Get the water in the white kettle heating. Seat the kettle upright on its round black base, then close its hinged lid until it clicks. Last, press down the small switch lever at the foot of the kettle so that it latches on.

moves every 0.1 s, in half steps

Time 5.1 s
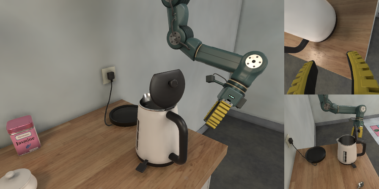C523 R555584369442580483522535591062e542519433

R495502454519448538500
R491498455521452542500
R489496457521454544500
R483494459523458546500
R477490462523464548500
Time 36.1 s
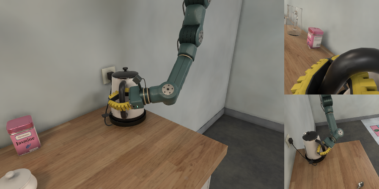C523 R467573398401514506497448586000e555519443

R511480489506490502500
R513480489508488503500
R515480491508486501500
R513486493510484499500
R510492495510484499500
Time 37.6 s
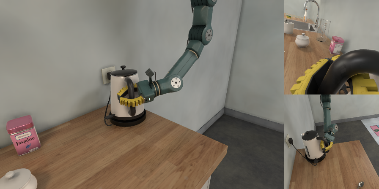C523 R477569394406511467466449579000e570519458

R498496500512496501500
R498498502514498499500
R496498504516500499500
hold
hold
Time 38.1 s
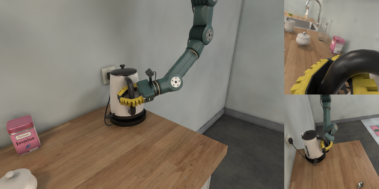C523 R477569394407512466465446577000e571519458

hold
R498498502
R498498502512500499500
R498498502
R500498500510496501500
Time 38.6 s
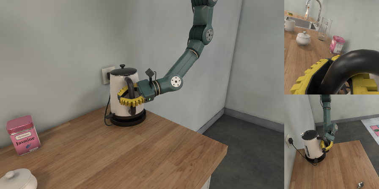C523 R477569394407513466465445576000e571519458

R502502500510494501500
R502506502
R500510502510496499500
R498512502
R498514502
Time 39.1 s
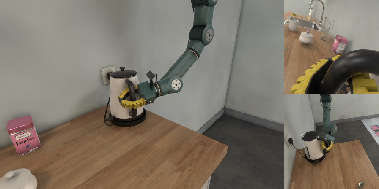C523 R478572393408512463462446575000e571519458

R498514502508502497500
R500514504502506494500
R502518504487510491540
R504520506483512489540
R504522506489510487540
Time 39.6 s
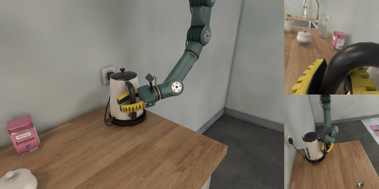C523 R478575394406515468465454582027e568519456

R504514504493506489540
R502508502496504494528
R502504500498502498500
hold
hold
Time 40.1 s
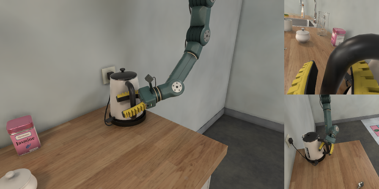C523 R478577394406517470466458584062e567519456

hold
hold
hold
R510498505
R523496508
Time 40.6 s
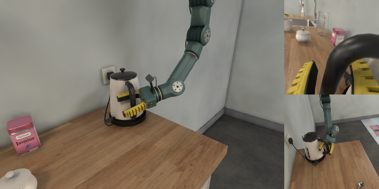C523 R479577395406518470466458584062e567519457

R541494513
R553490516
R561490514498500500500
R562494509496498496500
R559504492493498489500
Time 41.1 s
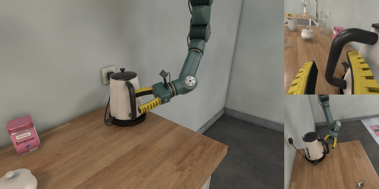C523 R494575398407520469464461584062e572517466

R554512476489498483460
R542516453488500475460
R527518438490502467460
R495508429500508466460
R465498433511512465460
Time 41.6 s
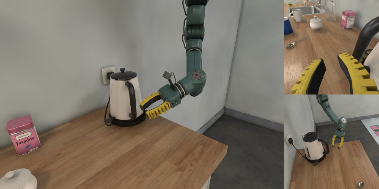C523 R500578384414541471459475588023e564518464

R436488449520516467471
R416484472528520470500
R404484495530522470500
R401486515528524468500
R405494539525524466500
